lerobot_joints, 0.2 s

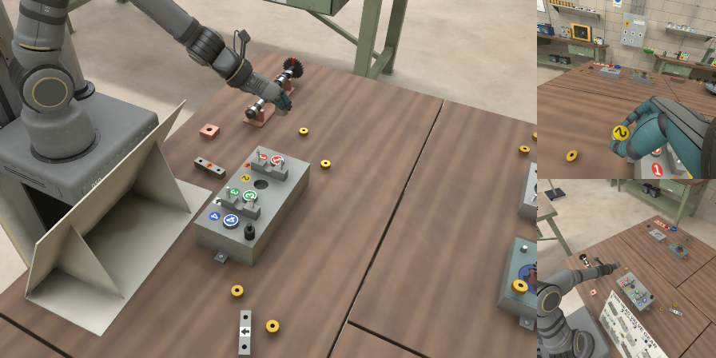R joints -63 15 -28 123 66 -8 -3, 458 284 1012, 16 54 -83, 96 -27 1, 16, tips 13 19 104, 13 57 106, 5 38 53. Torso joints 593. Base. Camera 836 -501 1635, -33 63 -70, 88 47 0
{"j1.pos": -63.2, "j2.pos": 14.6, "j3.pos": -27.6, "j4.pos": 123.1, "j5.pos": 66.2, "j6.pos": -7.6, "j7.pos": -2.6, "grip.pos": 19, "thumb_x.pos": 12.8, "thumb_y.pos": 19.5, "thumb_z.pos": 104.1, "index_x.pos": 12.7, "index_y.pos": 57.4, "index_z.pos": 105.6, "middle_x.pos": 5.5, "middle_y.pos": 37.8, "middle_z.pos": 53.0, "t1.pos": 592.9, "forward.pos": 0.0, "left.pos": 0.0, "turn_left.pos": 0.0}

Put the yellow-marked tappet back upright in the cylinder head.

{"j1.pos": -46.8, "j2.pos": 5.8, "j3.pos": -22.7, "j4.pos": 123.5, "j5.pos": 65.5, "j6.pos": 6.9, "j7.pos": -19.4, "grip.pos": 1, "thumb_x.pos": 13.5, "thumb_y.pos": 29.0, "thumb_z.pos": 102.0, "index_x.pos": 13.9, "index_y.pos": 47.9, "index_z.pos": 103.1, "middle_x.pos": 5.5, "middle_y.pos": 37.9, "middle_z.pos": 52.9, "t1.pos": 592.9, "forward.pos": 0.1, "left.pos": -0.2, "turn_left.pos": 0.0}
